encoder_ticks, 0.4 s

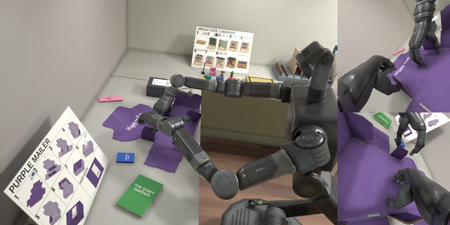R joints 83 10 -54 41 81 -71 -48, 683 -58 797, 0 0 -100, 37 93 0, 58, tips 15 10 124, 21 84 125, 4 82 125, -12 84 121, -28 86 110. L joints 69 28 -50 79 56 -41 1, 710 90 856, 38 -27 -88, -72 51 -47, 44, tips 14 -17 125, 21 -76 125, 4 -76 125, -12 -76 122, -27 -78 109. Torso joints 177. Base. Camera 367 1104 1658, 20 -81 -56, -95 -30 9
2991,2165,1437,2520,2967,1237,1505,58,15,10,124,21,84,125,4,82,125,-12,84,121,-28,86,110,2833,2371,1484,2943,2691,1580,2061,44,14,-17,125,21,-76,125,4,-76,125,-12,-76,122,-27,-78,109,177,0,0,2048

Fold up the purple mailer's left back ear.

2983,2166,1435,2518,2965,1240,1501,58,15,11,124,21,85,125,4,84,125,-12,85,121,-27,86,109,2813,2302,1451,2909,2595,1618,2124,43,15,-18,125,21,-75,125,4,-76,125,-12,-77,122,-27,-78,109,176,0,0,2048
